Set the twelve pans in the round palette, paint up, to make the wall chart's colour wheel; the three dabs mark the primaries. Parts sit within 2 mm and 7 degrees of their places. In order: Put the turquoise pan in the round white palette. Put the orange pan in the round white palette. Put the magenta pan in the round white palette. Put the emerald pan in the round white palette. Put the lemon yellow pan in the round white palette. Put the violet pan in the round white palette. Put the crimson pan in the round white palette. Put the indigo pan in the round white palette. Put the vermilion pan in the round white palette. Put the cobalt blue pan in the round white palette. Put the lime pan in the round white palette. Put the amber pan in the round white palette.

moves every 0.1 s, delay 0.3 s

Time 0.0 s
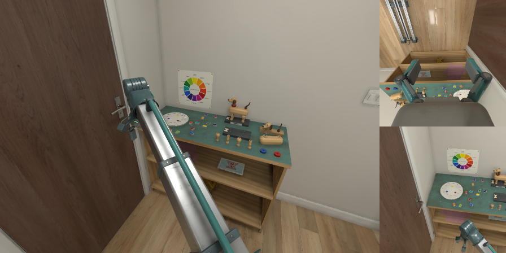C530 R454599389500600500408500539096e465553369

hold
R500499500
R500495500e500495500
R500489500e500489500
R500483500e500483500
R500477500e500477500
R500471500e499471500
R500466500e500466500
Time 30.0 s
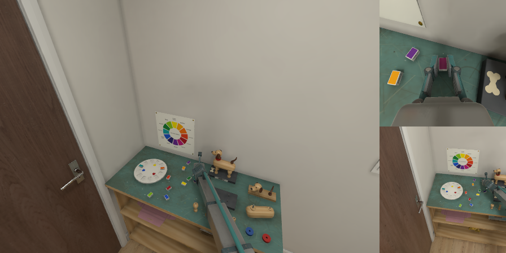C530 R517713477504555584600500495019e519676406

R439479477501496501500
R435484475500496501500
R433489474500496501500
R432492474500496500500
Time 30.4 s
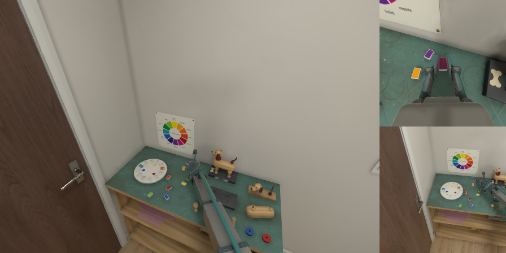C530 R504705472502553585600500497019e508669400

R431494474500496500500
R432496474500495500500
R432498474
R432500474499496500500
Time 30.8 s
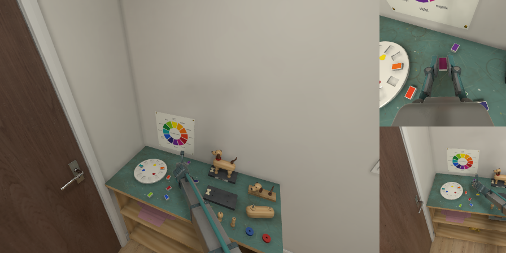C530 R482702463498553585600501502019e491666392

R431501474499496500500
R431504474499495500500
R433507475
R437511476499496500500
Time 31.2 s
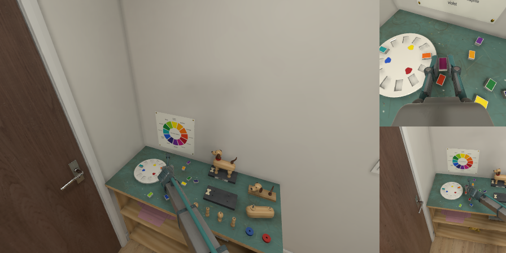C530 R460701455494554584600501506019e474665385

R444514479499497500500
R459518485499497499500
R475519491499498499500
R488515495
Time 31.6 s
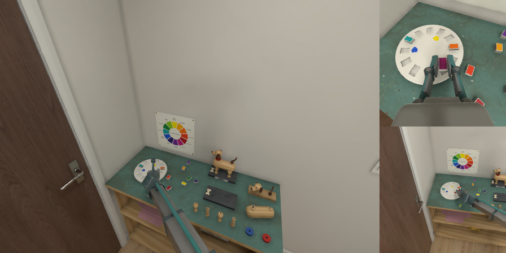C530 R439704447491554584599501510019e457668379

hold
R498503499499500500500
hold
hold
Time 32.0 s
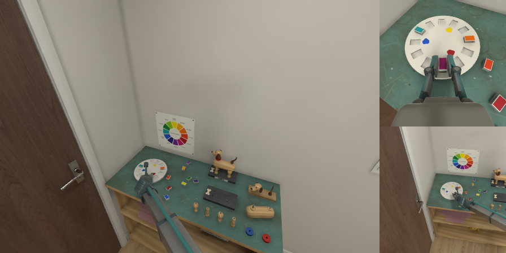C530 R433709445490555583599500512019e452672377

hold
R500503501
R500506501
R500508501
R500509500
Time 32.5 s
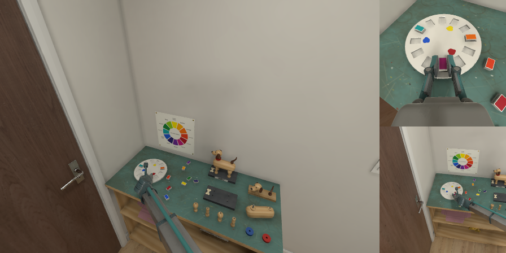C530 R432709445490556582599500512019e451672378

R500507500
R500506500
R500504500
hold
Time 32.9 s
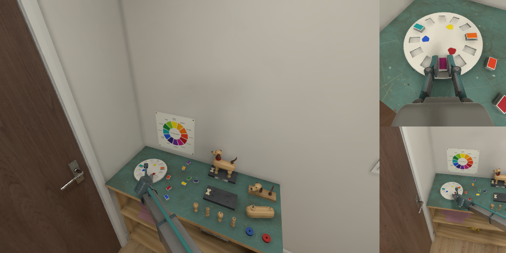C530 R432712445490556583599500512019e451674378

hold
hold
hold
R500501500500500500512
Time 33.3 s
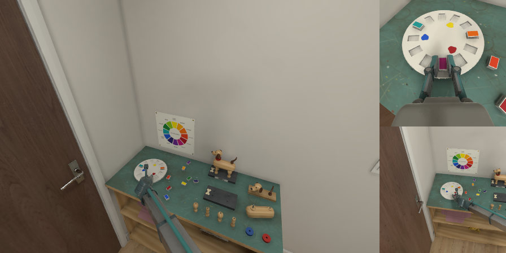C530 R432713445490555583599500512019e451675378

hold
hold
hold
hold
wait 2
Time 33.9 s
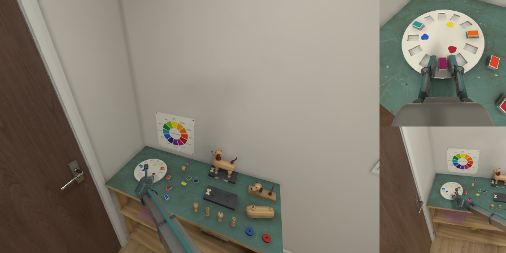C530 R432713445490555583599500512031e451675378

hold
R502490500501501501500
R507481500501502502500
R523473500501508502500
R541472501500514502505
R557476502499520501500
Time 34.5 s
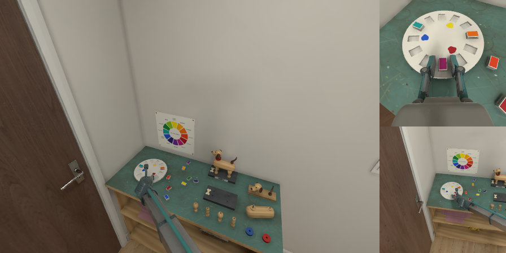C530 R433711445490555583599500511031e452673378

R566482502498523501500
R570489501498525501500
R571493502499526500500
R570496502499526500500
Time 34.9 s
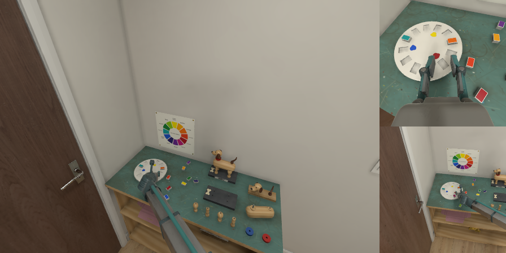C530 R448703446505556583600502493036e458666377

R568499502500526499500
R567502502500526499500
R565505502501526499500
R562509502501525498500
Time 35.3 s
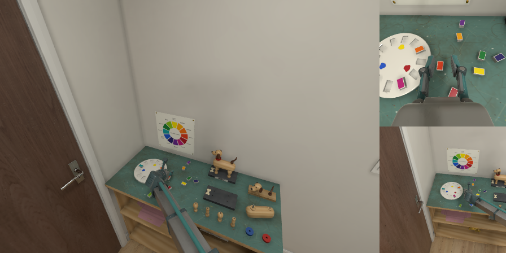C530 R471701446527557578594503465036e467664380

R555512502501523498500
R542516501500517498500
R528517501500512498500
R515514500
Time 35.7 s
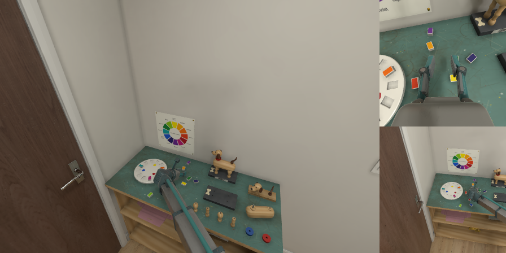C530 R491704447548556568581502441036e474666386

hold
hold
hold
hold
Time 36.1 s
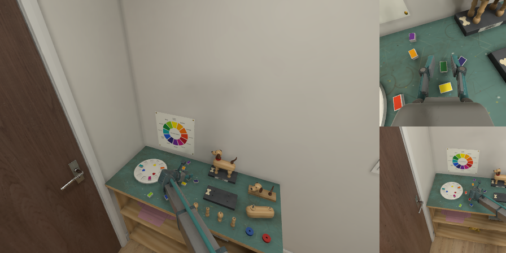C530 R498708447556555562574501433036e477671389

R500508501499498500500
R500515502499496499500
R500520502499496499500
R500519501
R500514500
